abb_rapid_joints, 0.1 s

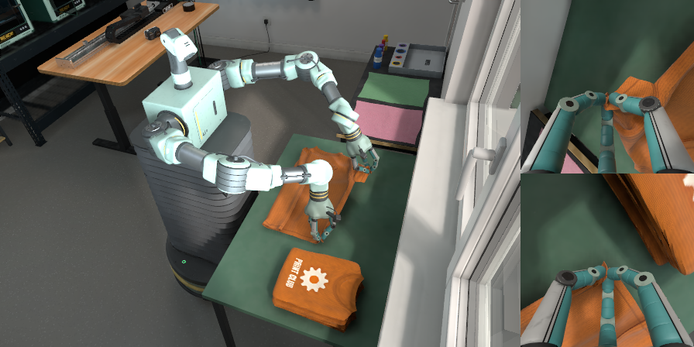R joints 99 22 -118 76 -119 92 1, 615 -218 35, 12 -28 -95, -91 -42 1, 2, tips 0 -11 145, 6 4 144, -7 5 144. L joints 100 18 -115 72 -115 66 -80, 702 117 78, 45 -2 -89, -47 -85 -22, 4, tips 0 11 144, 8 -5 144, -8 -5 144. Torso joints 249. Base. Camera 842 -1000 1094, -35 64 -68, 91 40 -9
T_ROB_R: MoveAbsJ [99.2,22.2,-117.8,75.7,-118.9,92.0,1.1], vmax, fine, tool0;
T_ROB_R: g_MoveTo 1.6;
T_ROB_R: Set_thumb [0.0,-10.8,145.2];
T_ROB_R: Set_index [5.7,4.3,143.8];
T_ROB_R: Set_middle [-6.6,5.2,144.0];
T_ROB_L: MoveAbsJ [100.2,18.1,-114.7,71.6,-114.8,65.9,-80.5], vmax, fine, tool0;
T_ROB_L: g_MoveTo 4.1;
T_ROB_L: Set_thumb [0.0,11.1,143.9];
T_ROB_L: Set_index [8.1,-4.7,143.8];
T_ROB_L: Set_middle [-8.3,-4.8,143.6];
Set_torso [248.9];
Set_base [0.0,0.0,0.0];

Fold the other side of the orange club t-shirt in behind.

T_ROB_R: MoveAbsJ [100.3,23.9,-117.7,80.9,-121.7,90.9,6.2], vmax, fine, tool0;
T_ROB_R: g_MoveTo 0.0;
T_ROB_R: Set_thumb [0.0,-5.1,142.5];
T_ROB_R: Set_index [1.0,0.3,140.8];
T_ROB_R: Set_middle [-1.3,0.3,140.6];
T_ROB_L: MoveAbsJ [103.2,20.0,-115.2,77.8,-116.5,67.4,-77.0], vmax, fine, tool0;
T_ROB_L: g_MoveTo 0.0;
T_ROB_L: Set_thumb [0.0,-2.2,136.3];
T_ROB_L: Set_index [-9.9,5.5,131.2];
T_ROB_L: Set_middle [9.2,5.7,130.9];
